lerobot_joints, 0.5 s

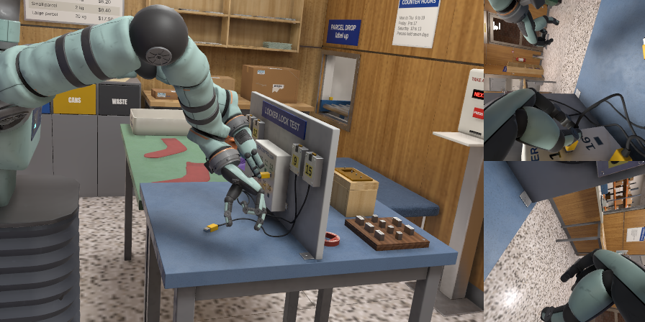R joints 115 55 -128 109 -141 94 -114, 489 -310 975, -22 -48 -85, 90 -43 0, 27, tips 13 12 104, 13 67 105, 5 36 62. L joints 99 31 -94 73 106 -30 -32, 605 -56 998, 52 -1 -85, 1 100 -1, 0, tips 19 -32 104, 17 -46 106, 6 -37 55. Torso joints 269. Base. Camera 209 -1124 1338, 30 92 -27, 95 -29 8
{"right_j1.pos": 114.8, "right_j2.pos": 54.7, "right_j3.pos": -127.6, "right_j4.pos": 108.7, "right_j5.pos": -141.4, "right_j6.pos": 93.8, "right_j7.pos": -113.5, "right_grip.pos": 34, "right_thumb_x.pos": 13.3, "right_thumb_y.pos": 11.8, "right_thumb_z.pos": 104.3, "right_index_x.pos": 12.9, "right_index_y.pos": 66.8, "right_index_z.pos": 105.3, "right_middle_x.pos": 5.3, "right_middle_y.pos": 36.2, "right_middle_z.pos": 62.2, "left_j1.pos": 98.6, "left_j2.pos": 31.3, "left_j3.pos": -94.1, "left_j4.pos": 72.7, "left_j5.pos": 106.2, "left_j6.pos": -29.9, "left_j7.pos": -32.1, "left_grip.pos": 0, "left_thumb_x.pos": 18.6, "left_thumb_y.pos": -31.9, "left_thumb_z.pos": 104.3, "left_index_x.pos": 17.1, "left_index_y.pos": -45.6, "left_index_z.pos": 106.1, "left_middle_x.pos": 5.7, "left_middle_y.pos": -37.0, "left_middle_z.pos": 55.5, "t1.pos": 269.1, "forward.pos": 0.0, "left.pos": 0.0, "turn_left.pos": 0.0}

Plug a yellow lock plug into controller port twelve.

{"right_j1.pos": 114.4, "right_j2.pos": 54.4, "right_j3.pos": -127.4, "right_j4.pos": 107.8, "right_j5.pos": -141.0, "right_j6.pos": 93.5, "right_j7.pos": -114.0, "right_grip.pos": 34, "right_thumb_x.pos": 13.1, "right_thumb_y.pos": 11.7, "right_thumb_z.pos": 104.3, "right_index_x.pos": 12.9, "right_index_y.pos": 67.0, "right_index_z.pos": 105.3, "right_middle_x.pos": 5.3, "right_middle_y.pos": 36.0, "right_middle_z.pos": 61.5, "left_j1.pos": 96.9, "left_j2.pos": 29.9, "left_j3.pos": -91.6, "left_j4.pos": 67.9, "left_j5.pos": 109.2, "left_j6.pos": -32.0, "left_j7.pos": -37.2, "left_grip.pos": 0, "left_thumb_x.pos": 14.3, "left_thumb_y.pos": -48.6, "left_thumb_z.pos": 97.7, "left_index_x.pos": 16.5, "left_index_y.pos": -27.2, "left_index_z.pos": 97.8, "left_middle_x.pos": 5.7, "left_middle_y.pos": -38.1, "left_middle_z.pos": 52.5, "t1.pos": 269.1, "forward.pos": -0.1, "left.pos": 0.0, "turn_left.pos": 0.0}
